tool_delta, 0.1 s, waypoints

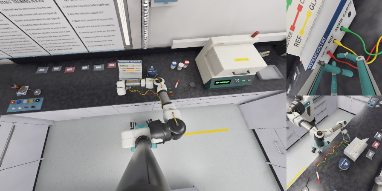R -210 1055 564, 0 75 67, -1 67 -75, 47, tips 0 54 155, 15 9 199, -16 9 199. Base. Camera 1109, 0 93 36, 100 0 0

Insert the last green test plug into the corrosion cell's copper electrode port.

R518500469499509511499t500500500i500500500m500500500 B500500500
